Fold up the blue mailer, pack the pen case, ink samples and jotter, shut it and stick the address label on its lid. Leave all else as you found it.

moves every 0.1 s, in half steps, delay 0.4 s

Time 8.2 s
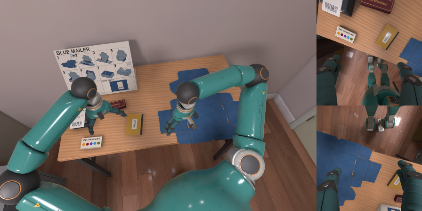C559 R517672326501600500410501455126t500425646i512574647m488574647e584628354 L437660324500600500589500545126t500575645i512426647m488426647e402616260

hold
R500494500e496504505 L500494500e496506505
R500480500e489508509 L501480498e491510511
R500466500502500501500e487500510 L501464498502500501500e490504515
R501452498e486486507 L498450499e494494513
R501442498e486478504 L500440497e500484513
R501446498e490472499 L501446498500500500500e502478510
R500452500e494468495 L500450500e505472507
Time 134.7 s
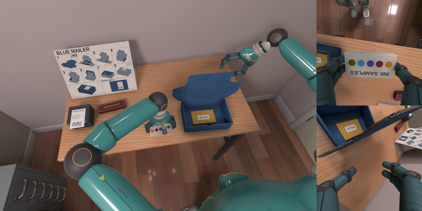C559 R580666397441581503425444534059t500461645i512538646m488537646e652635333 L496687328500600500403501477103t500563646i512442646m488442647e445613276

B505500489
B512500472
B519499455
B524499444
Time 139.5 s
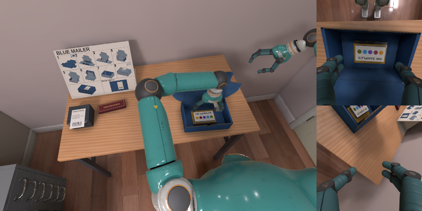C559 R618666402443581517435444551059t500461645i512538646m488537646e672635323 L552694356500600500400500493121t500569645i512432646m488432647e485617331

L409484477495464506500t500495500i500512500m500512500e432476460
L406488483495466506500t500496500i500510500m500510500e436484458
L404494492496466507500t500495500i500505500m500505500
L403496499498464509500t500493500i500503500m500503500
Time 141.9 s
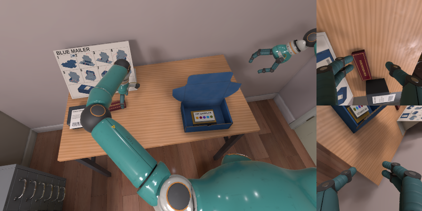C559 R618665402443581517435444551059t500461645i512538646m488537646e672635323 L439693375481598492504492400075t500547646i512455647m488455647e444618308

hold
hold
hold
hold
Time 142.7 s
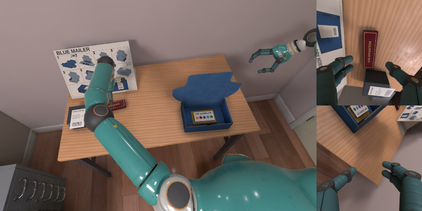C559 R618665402443581517435444551059t500461645i512538646m488537646e672635323 L423691380480598495525501403075t500547646i512455647m488455647e444622309

L494574498500500500500
L498554499
L499528502
hold
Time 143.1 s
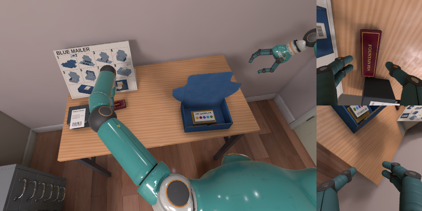C559 R618666402443581517435444551059t500461645i512538646m488537646e672635323 L421707379480598495525500403076t500547646i512454647m488454647e445628311

hold
hold
Lt500492500i500509500m500508500
Lt500488500i500512500m500512500
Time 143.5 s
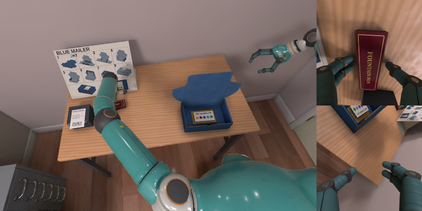C559 R618665402443581517435444551059t500461645i512538646m488537646e672635323 L420716379480598496525501403075t500547646i512455646m488454647e447635313

Lt500489500i500512500m500512500
L500502497t500489500i500512501m500512500
Lt500488500i500512501m500512500
Lt500496500i500512500m500505500
Lt500497499i500501499m500504499
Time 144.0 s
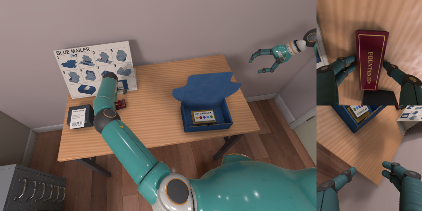C559 R618666402443581517435444551059t500461645i512538646m488537646e672635323 L420716380480598496525501403060t500539646i512461646m488462647e446635313

Lt500491497i500504498m500509497
Lt500484496i500508498m500512497
Lt500484495i500510498m500514496
Lt500484496i500511499m500515497
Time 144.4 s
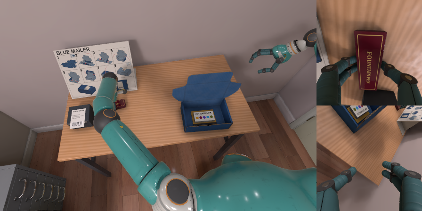C559 R618666402443581517435444551059t500461645i512538646m488537646e672635323 L420716380480598496525501403049t500533646i512467647m488468648e446635313

hold
Li500512498
hold
hold
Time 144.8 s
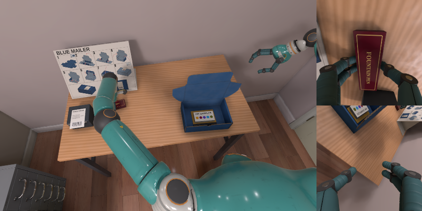C559 R618666402443581517435444551059t500461645i512538646m488537646e672635323 L420716379480598496525501403046t500531645i512467646m488468647e446635313

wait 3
R492498491494506513500t500505500i500492500m500495500 L503456497
R486496480488512524500i500490500 L512414495e489442485
R485494477485512530500i500495500m500495500 L545412491500502500500e485430477
R485496477485512530500t500504500i500495500m500495500 L578444483499504502500e487444476
R486500480484512528500t500504500m500495500 L595470476499506502500e487460478
R486492480484512528500t500504500 L601480474500506500500e493464484
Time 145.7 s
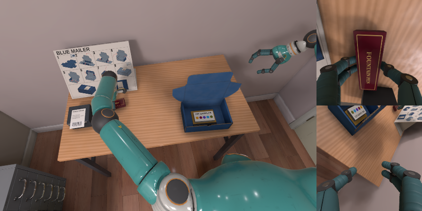C559 R616665400437576516442441556052t500465645i512533646m488534646e674637321 L421707379480598496525501403046t500531645i512468646m488468647e445629311

R485494477481510528500t500502500m500498500 L602488466498504499500e499470492
R487488476481510528500t500505499i500495499m500496499 L602486464497502500500
R485486471481508528500t500501500i500499500m500499500 L599486461497502500500
R483488470481508528500t500504500i500497500m500496500 L599488458497504500500
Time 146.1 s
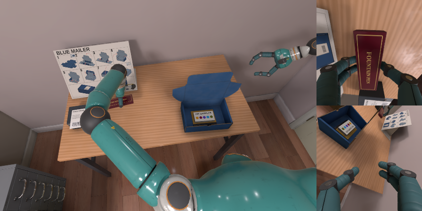C559 R613664396425564515459437566043t500468645i512529646m488530647e677640318 L437699375479598496521501402046t500531645i512468646m488468647e442620307

R479488469481506528500t500499501i500502501m500501501 L599486455
R478488468481506528500m500501500 L599484455498502499500
R475492468480506530500 L597484457498504499500e520482514
R471500470480504530500e506542481 L598482460e528478519
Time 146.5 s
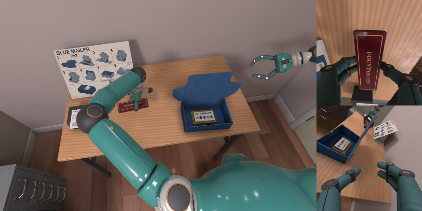C559 R609661390414549513478441577038t500472645i512526646m488527646e681644313 L459697367478597496519500402046t500531645i512468646m488468647e443615305

R465512473479504527500e496560486 L599484461500504500500e533480526
R466518479481504526500e490566487 L602484466501504498500e539484531
R478512486489502517500e492542494 L604486473501504498500e548486536
L605488479501504498500e556490540
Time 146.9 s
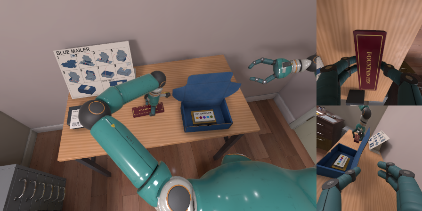C559 R603658383406531511494450586039t500471645i512527647m488527646e685649308 L481693357478597496516500401046t500531645i512468646m488468647e446611307

L605490487501504498500e566494543
L606494496501504498500e577496545
L607498504500504497500e581500543
L607500510500506497500e587504540
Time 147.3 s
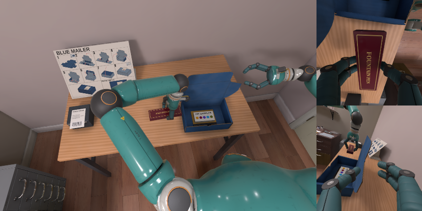C559 R597660379402518511503459591039t500471646i512527647m488528646e684660305 L503690350478598498513501401046t500531645i512468646m488468647e455607313

L607502520e595508536
R500500500 L603510527498504499500
L600514530
L594526528497502500500
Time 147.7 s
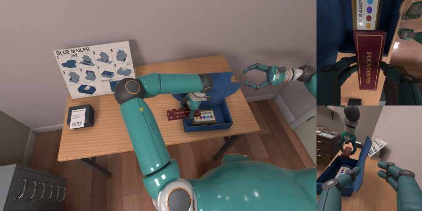C559 R597661380402518511503459591039t500471646i512527647m488528646e684660305 L526689350479598499510502401046t500531645i512468646m488468647e471606323

L561556518498502499500
L525584508e534550513
L503580503
L499554502
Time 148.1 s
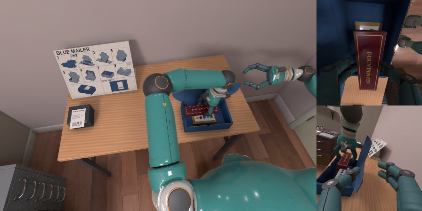C559 R597661380402518511503459591039t500471646i512527647m488528646e684660305 L549691356479598499508500400046t500531645i512468646m488468647e492610330

L500528500
hold
hold
hold
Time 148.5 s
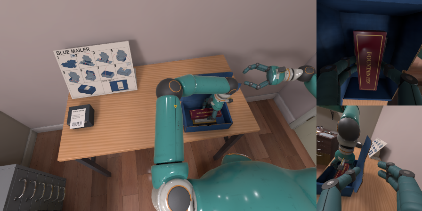C559 R597661380402518511502459591039t500471646i512527647m488528646e684660305 L555708357479598498507500400046t500531645i512468646m488468647e502622333

L500502500t500492498i500505499m500508498
Lt500499500i500501500m500501500
L500500500t500501500i500498500m500498500
L500494500t500502500i500497500m500497500
L498478499t500503500i500496500m500496500
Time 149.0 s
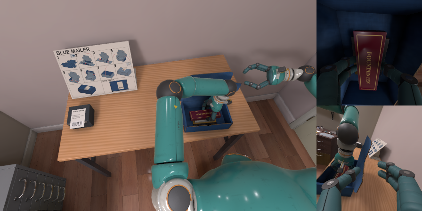C559 R597661380402518511503459591039t500471646i512527647m488528646e684660305 L555709357480598499507500400046t500531645i512468646m488468647e503623333

L498460499t500508500i500493500m500493500
L500434500m500495500
L500420500i500497500e495452490
L500444500
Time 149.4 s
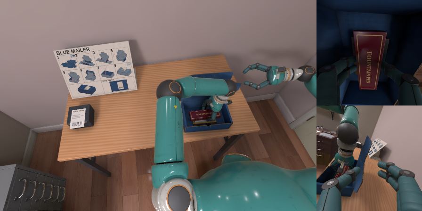C559 R597661380402518511503459591039t500471646i512527647m488528646e684660305 L555708357480598499507500400051t500534646i512465646m488465647e502623333

hold
hold
hold
L510498488503500487500t500496500i500504500m500504500
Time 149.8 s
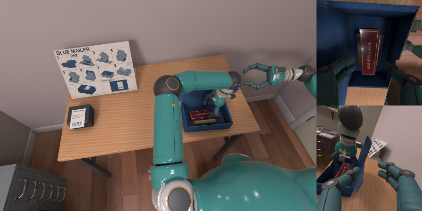C559 R597660380402518511503459591039t500471646i512527647m488528646e684660305 L555694357480598499507500400064t500541646i512460646m488460647e501615332

L518498476505502473500t500488500i500512500m500512500
L519498472504502467500t500488500m500512500
L519498472503500466500t500488500i500512500m500512500
L522498471504500464500t500489500i500512500m500511500
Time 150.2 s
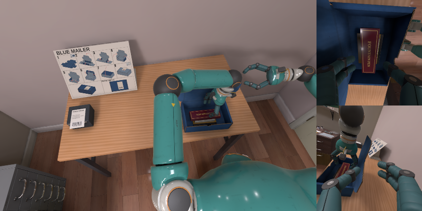C559 R598661380402518511503459591039t500471646i512527647m488528646e684660305 L555693357481598499507500400064t500541646i512460646m488460647e500614332

L522500471504502464500t500497499i500502500m500503499
L522498471504502464500t500492498i500505499m500507498e447508489
L522498471503500466500t500499500i500501500m500501500
L520498470504500467500t500494499i500505499m500505499
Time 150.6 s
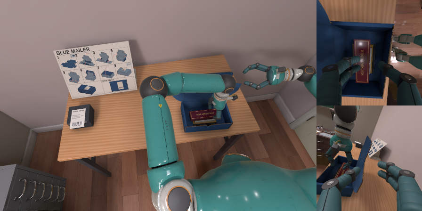C559 R597661380402518511503459591039t500471646i512527647m488528646e684660305 L560693351506600502506502400038t500528646i512473646m488473647e489614331

L519500472506502465500t500500501i500502501m500501501
L521500473504502464500t500497500i500502500m500502500
L519500474503500469500t500493498i500505499m500505499
L511500483503500481500t500501500i500501500m500500501
